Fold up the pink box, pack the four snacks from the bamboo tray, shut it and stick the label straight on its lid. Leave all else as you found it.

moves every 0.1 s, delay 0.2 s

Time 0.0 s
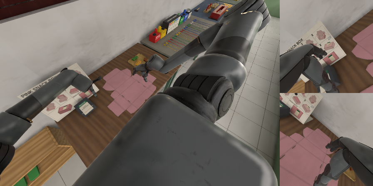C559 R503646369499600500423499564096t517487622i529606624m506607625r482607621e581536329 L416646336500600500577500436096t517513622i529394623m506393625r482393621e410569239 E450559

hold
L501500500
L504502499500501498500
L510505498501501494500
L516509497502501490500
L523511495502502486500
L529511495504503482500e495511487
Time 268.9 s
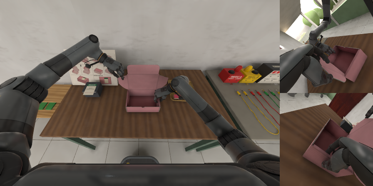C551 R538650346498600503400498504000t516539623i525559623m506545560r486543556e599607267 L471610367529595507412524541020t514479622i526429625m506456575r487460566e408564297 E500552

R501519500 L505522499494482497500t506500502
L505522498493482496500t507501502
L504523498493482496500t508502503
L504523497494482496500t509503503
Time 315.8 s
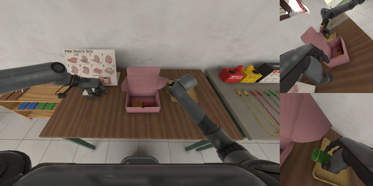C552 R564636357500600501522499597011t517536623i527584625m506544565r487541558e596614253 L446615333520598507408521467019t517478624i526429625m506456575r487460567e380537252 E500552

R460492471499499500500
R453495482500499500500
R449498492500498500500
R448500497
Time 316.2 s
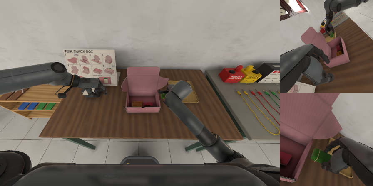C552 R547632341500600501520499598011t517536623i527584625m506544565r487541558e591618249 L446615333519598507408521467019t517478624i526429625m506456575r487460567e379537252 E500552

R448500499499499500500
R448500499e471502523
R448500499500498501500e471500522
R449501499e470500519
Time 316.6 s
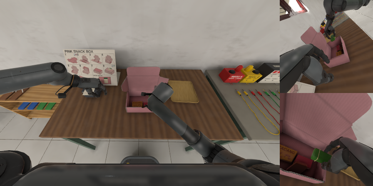C552 R527632339500600500519500598011t517536623i527584625m506544565r487541558e582620255 L446615333519598507408521467019t517478624i526429625m506456575r487460567e380537252 E500552

R453507502
R461516506500499500500e479496516
R477527510e493496510
R492534512e501498502
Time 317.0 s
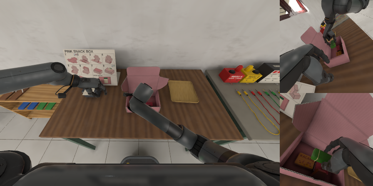C552 R503634339500600500517500599011t517536623i527584625m506544565r487541558e567619265 L446615333519598507408521467019t517478624i526429625m506456575r487460567e380537252 E500552

R501534508e504501496
R502528503
R501516500
Rt500505498m500501500r500501500
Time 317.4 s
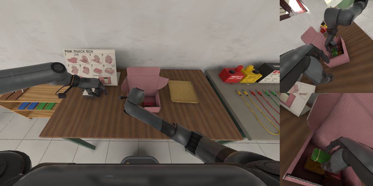C552 R499646343500600500516500599011t517536623i527584625m506544565r487541558e567618266 L446615333519598507408521467019t517478624i526429625m506456575r487460567e380537251 E500552

R500500500
R501500500
hold
hold
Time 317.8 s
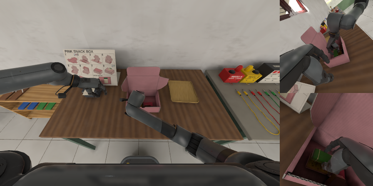C552 R499650343500600500516500599011t516537623i527584625m506545565r487542558e568619265 L446615333519598507408521467019t517478624i526429625m506456575r487460567e380537252 E500552

R500501500
R500503500
R500504500
R500505500
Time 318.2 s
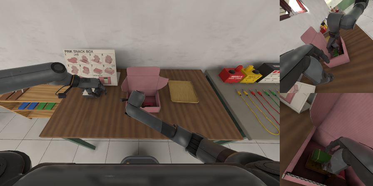C552 R500650343500600500516500599011t516537623i527584625m506545565r487542558e568619265 L446615333519598507408521467019t517478624i526429625m506456575r487460567e380537252 E500552

R500505499
R500505499
R500505500
R500505500
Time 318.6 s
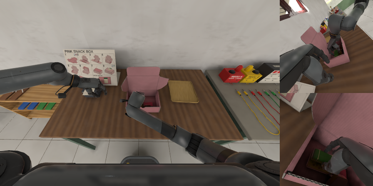C552 R499653343500600500516500599011t516537623i527584625m506545565r487542558e568619264 L446615333519598507408521467019t517478624i526429625m506456575r487460567e380537252 E500552

R500504500
R500499500
hold
hold
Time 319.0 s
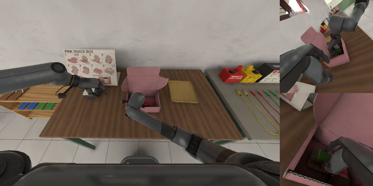C552 R499654343500600501516500599011t515537623i527584625m506545565r487542558e568619264 L446615333519598507408521467019t517478624i526429625m506456575r487460567e380537252 E500552

hold
Rt503505499
hold
Rt501503499i500497500
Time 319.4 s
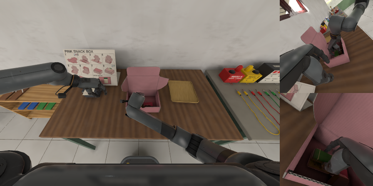C552 R499654343500600500516500599011t516536623i527584625m506545565r487542558e568619264 L446615333519598507408521467019t517478624i526429625m506456575r487460567e380537252 E500552

R500499501t499501500i500499500
Rt499500500i500501500
R501498501t499499500i500502500
R501497501t500498500i500502500
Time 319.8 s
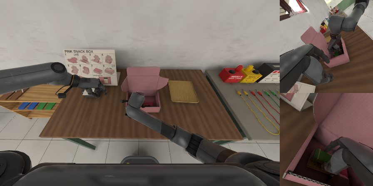C552 R499653343500600500516500599013t516535623i527585625m506545565r487542558e568619264 L446615333519598507408521467019t517478624i526429625m506456575r487460567e380537252 E500552

R500496501t500497500i500503500
R500495500t500488500i500507500m500499503r500499502
R500490500t501478500i501510500m500500505r500499505
R503487500t501478500i501506500m500499507r500499505
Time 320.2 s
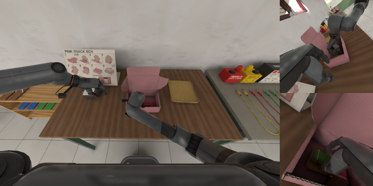C552 R499652344500600500516500599017t516533623i527588625m506545565r487542558e567619264 L446615333519598507408521467019t517478624i526429625m506456575r487460567e380537252 E500552

R511488500498500500500t501485500i500501500r500499505
R521492500496500500500i500497500m500500504r500499504
R531497500495500500500t500497500i499496500
R535501500495500500500i499496500
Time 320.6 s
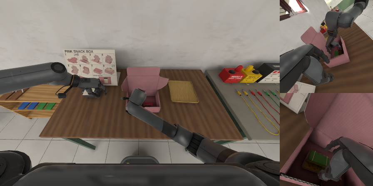C552 R503647344500600498516502599043t517510624i528594625m506543573r487540564e568619265 L446615333520598507408521467019t517478624i526429625m506456575r487460567e380537252 E500552

R530504499i499496500m500500501
R520508497i499496500
R510510497i499495500
R504510498e506499497
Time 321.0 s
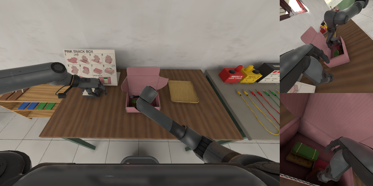C552 R516649343499600493516507598042t516508624i527588625m506544575r487540566e577619260 L446615333519598507408521467019t517478624i526429625m506456575r487460567e379537252 E500552

R501508500
R500505503
R500501507
R500500509
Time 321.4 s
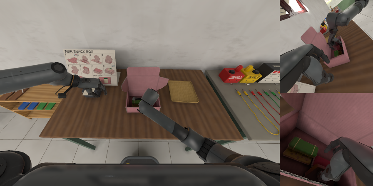C552 R517652343500600493516507598041t516507624i527585625m506544575r487540566e578619260 L446615333519598507408521467019t517478624i526429625m506456575r487460567e380537252 E500552

R500500510
R500499510
R500499510502500500500t501500500
R500496507
